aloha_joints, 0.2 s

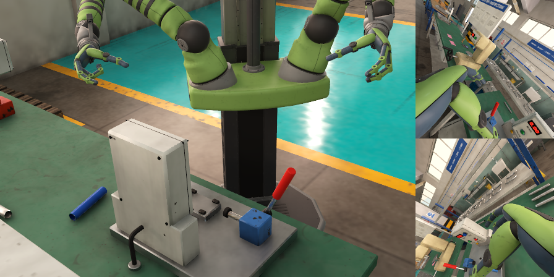R joints -39 -45 -72 131 45 11 -26, 456 -499 345, 68 70 -23, 69 -72 -13, 66, tips 15 -16 144, 15 96 144, 6 33 81. L joints -10 9 -8 125 -41 -23 92, 643 127 385, 40 -84 -36, -90 -44 4, 118, tips 15 27 141, 23 -110 144, 6 -110 144. Torso joints 520. Camera 1777 -315 859, -87 6 -50, 9 99 -5
[-0.171, 0.152, -0.143, 2.189, -0.720, -0.410, 1.598, 1.00, 0.015, 0.027, 0.141, 0.023, -0.110, 0.144, 0.006, -0.110, 0.144, -0.680, -0.785, -1.254, 2.281, 0.790, 0.193, -0.460, 0.56, 0.015, -0.016, 0.144, 0.015, 0.096, 0.144, 0.006, 0.033, 0.081, 0.520]

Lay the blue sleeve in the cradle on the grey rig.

[-0.171, 0.152, -0.143, 2.188, -0.720, -0.410, 1.598, 1.00, 0.015, 0.027, 0.141, 0.023, -0.110, 0.144, 0.006, -0.110, 0.144, -0.741, -0.848, -1.240, 2.351, 0.804, -0.101, -0.460, 0.44, 0.015, -0.007, 0.143, 0.015, 0.084, 0.144, 0.006, 0.033, 0.081, 0.520]
